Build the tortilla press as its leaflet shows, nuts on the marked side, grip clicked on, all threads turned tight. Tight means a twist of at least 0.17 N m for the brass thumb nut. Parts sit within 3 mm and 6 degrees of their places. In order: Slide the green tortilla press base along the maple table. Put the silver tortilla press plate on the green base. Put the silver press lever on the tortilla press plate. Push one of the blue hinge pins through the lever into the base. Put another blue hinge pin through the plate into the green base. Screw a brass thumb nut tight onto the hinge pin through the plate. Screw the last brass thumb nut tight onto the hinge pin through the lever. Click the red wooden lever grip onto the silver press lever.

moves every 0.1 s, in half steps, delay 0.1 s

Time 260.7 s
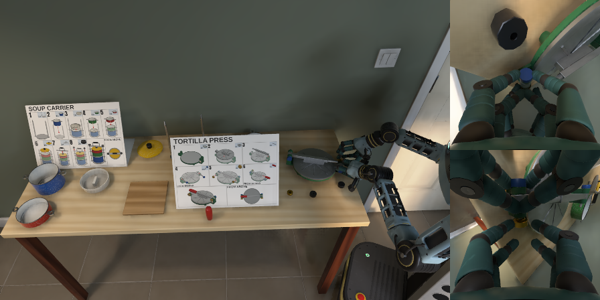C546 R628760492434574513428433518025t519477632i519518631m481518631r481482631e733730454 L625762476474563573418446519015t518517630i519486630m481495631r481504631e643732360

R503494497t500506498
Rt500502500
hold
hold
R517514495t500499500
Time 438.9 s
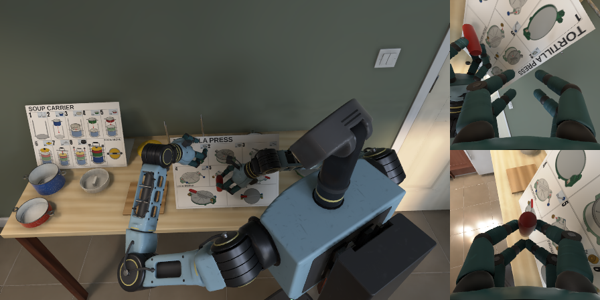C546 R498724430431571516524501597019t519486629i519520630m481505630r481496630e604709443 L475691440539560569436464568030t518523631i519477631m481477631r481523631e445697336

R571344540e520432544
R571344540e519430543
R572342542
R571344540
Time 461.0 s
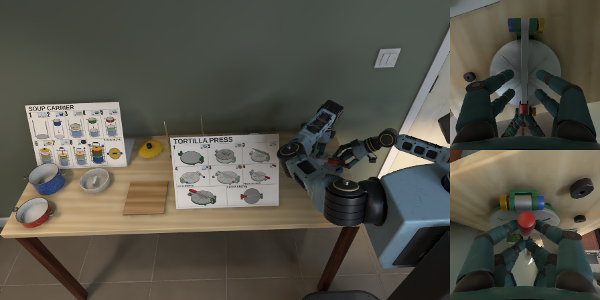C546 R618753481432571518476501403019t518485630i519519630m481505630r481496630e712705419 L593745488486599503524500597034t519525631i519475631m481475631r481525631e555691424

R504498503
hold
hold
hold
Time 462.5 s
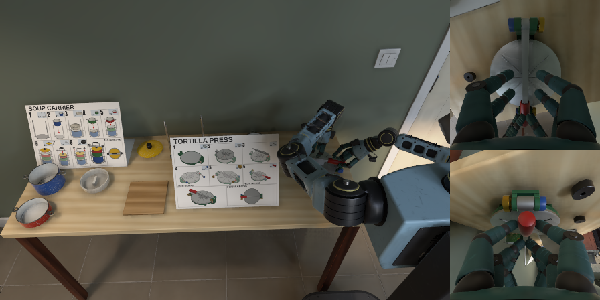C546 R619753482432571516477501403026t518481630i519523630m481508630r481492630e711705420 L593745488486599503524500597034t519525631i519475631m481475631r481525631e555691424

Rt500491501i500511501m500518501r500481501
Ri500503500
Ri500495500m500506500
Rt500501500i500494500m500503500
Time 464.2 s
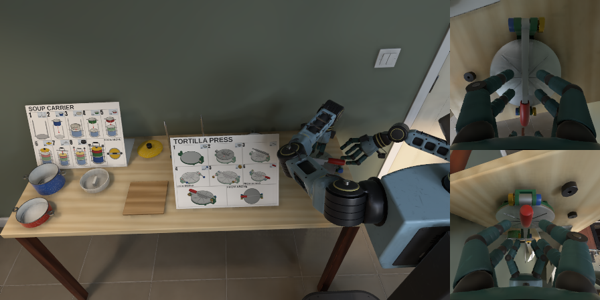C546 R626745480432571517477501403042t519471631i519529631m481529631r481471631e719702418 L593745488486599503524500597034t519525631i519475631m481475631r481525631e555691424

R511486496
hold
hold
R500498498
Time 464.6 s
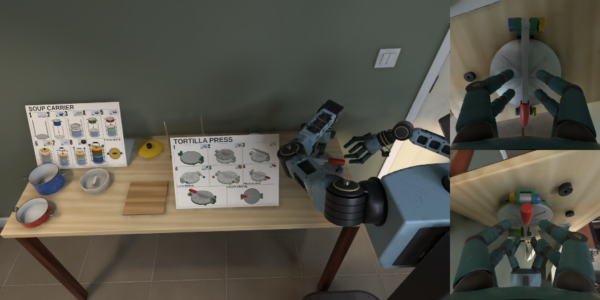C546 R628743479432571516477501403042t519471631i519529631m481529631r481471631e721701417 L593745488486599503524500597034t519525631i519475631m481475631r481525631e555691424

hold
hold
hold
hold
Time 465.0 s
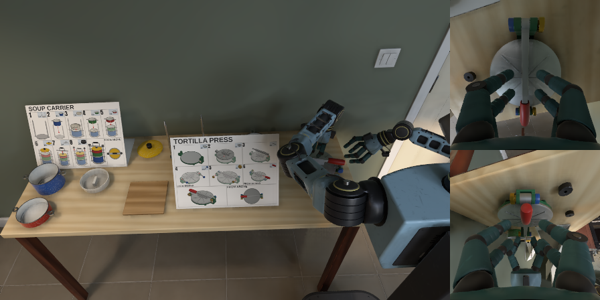C546 R628743479432571516477501403042t519471631i519529631m481529631r481471631e721701417 L593745488486599503524500597034t519525631i519475631m481475631r481525631e555691424

hold
hold
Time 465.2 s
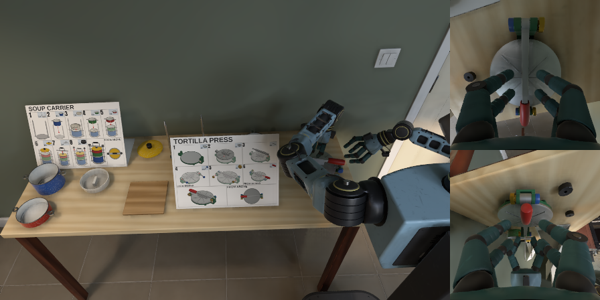C546 R628743479432571516477501403042t519471631i519529631m481529631r481471631e721701417 L593745488486599503524500597034t519525631i519475631m481475631r481525631e555691424

hold
R498500498
hold
hold
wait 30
done
